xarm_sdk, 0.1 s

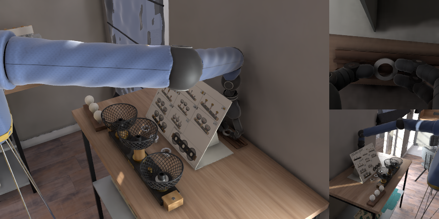R 970 -273 17, 6 0 -100, -1 100 0, 34, tips 0 -29 159, 15 28 160, -15 28 161. Base. Camera 179 -1085 877, 42 72 -55, 86 -51 -2
arm.set_servo_cartesian([969.6, -273.0, 16.9, 179.8, 3.6, -179.6])
arm.set_gripper_position(192)
arm.move_thumb(0.0, -28.8, 159.0)
arm.move_index(15.2, 27.8, 159.8)
arm.move_middle(-15.2, 28.4, 160.6)
base.move(0.0, 0.0, 0.0)

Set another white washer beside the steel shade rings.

arm.set_servo_cartesian([969.6, -273.2, 16.2, 179.8, 3.6, -179.6])
arm.set_gripper_position(186)
arm.move_thumb(0.0, -29.1, 157.8)
arm.move_index(15.2, 26.8, 159.8)
arm.move_middle(-15.2, 27.4, 160.3)
